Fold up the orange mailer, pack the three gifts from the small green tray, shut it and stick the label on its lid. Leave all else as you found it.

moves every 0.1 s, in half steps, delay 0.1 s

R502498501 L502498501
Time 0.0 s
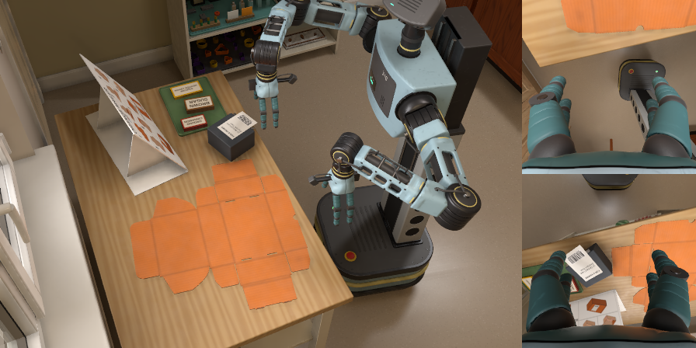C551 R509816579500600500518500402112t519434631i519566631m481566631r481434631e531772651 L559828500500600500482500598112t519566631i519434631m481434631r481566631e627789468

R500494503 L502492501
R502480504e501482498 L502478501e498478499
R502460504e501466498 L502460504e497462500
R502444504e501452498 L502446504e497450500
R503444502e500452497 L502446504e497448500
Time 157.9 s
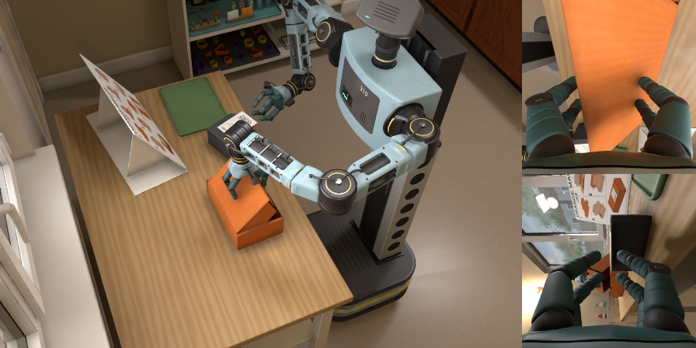C551 R504850612428500431501600500020t519482631i519518631m481518631r481482631e535782684 L495836520509599504410510457077t519547631i519454630m481454630r481548631e552783473

L500502497500500500500m500502501
R503498500 Lt500499500i500502501
hold
Lm500502501
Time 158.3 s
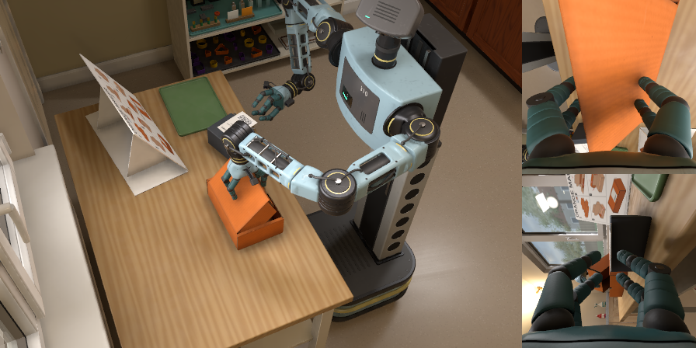C551 R504850612428500431500600500020t519482631i519518631m481518631r481482631e535782684 L495836520510599505410511457077t519547631i519454631m481454631r481547631e552783473

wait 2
L506506499497500508500i500502500m500502500
L507512500494500515500
L513520502491500523500
L516526504487500528500m500501500r500499499
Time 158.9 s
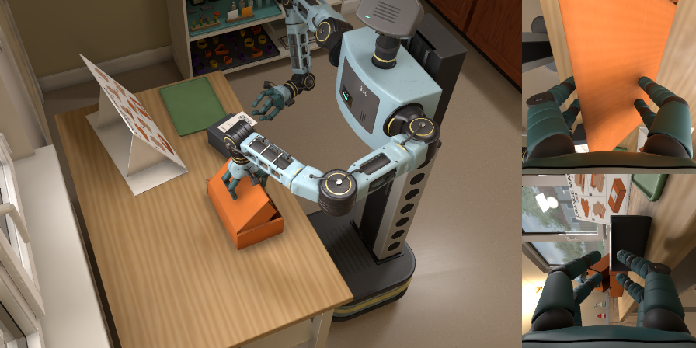C551 R504850612428500431500600500020t519482631i519518631m481518631r481482631e535782684 L495837520507600503410508457077t519547631i519454631m481454631r481547631e553783472

L518530506484500533500
L518532506484500533500r500499500
L514528505486500530500
L512524504491500523500i500501500
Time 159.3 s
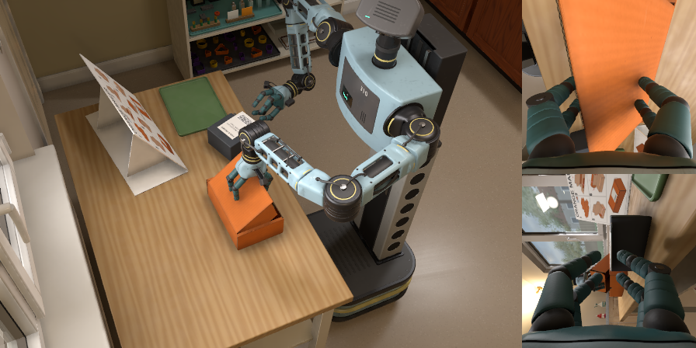C551 R504850612428500431500600500020t519482631i519518631m481518631r481482631e535782684 L497840520490599495410489457077t519547631i519454631m481453631r481547630e556784469

L509516501494500515500
Li500501501
hold
Lr500498501
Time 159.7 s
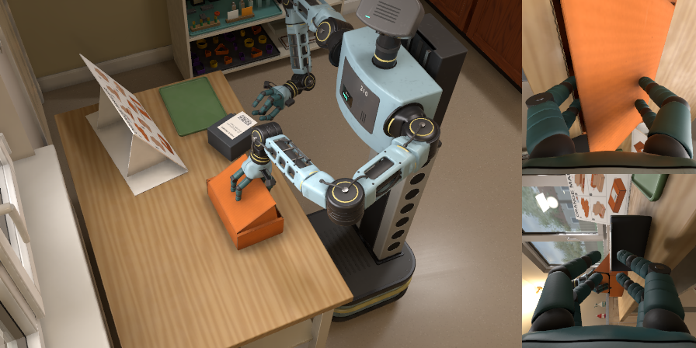C551 R504850612428500431500600500020t519482631i519518631m481518631r481482631e535782684 L498843521479597490412477458078t519548631i519453631m481453631r481548631e557785467

Lt500498500
Li500502500
L503502500501500498500r500497501
L503504500502500497500t500498501
L503504500505500493500
L504506501504500491500r500497500
